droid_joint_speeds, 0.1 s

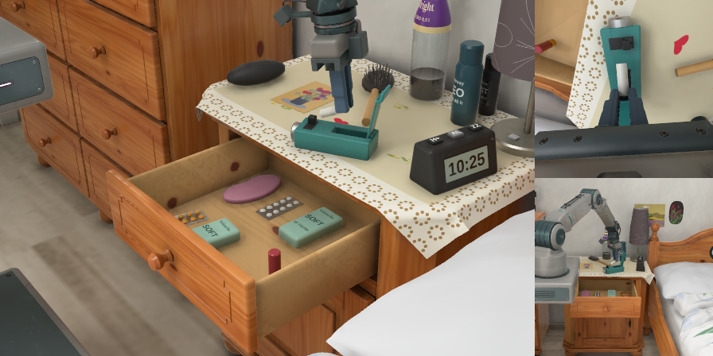R joints -64 67 0 62 -7 44 42, 374 609 243, 13 6 -99, -46 89 0, 12. Torso joints 487. Camera 1152 -147 734, -69 53 -50, 62 78 -2

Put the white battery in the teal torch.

[0.07, 0.29, 0.02, -0.48, 0.01, 0.20, -0.09, 1.00, -0.001]
